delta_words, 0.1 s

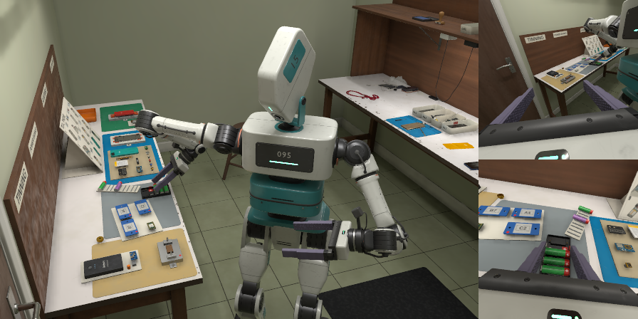R -377 992 1640, -75 62 -23, -29 0 96, 64. L 151 801 1010, -92 22 32, 34 3 94, 128. Base. Camera 1035, 0 47 88, 100 1 0

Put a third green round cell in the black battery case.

R down 6 tipaway 1 close 11 B500500500
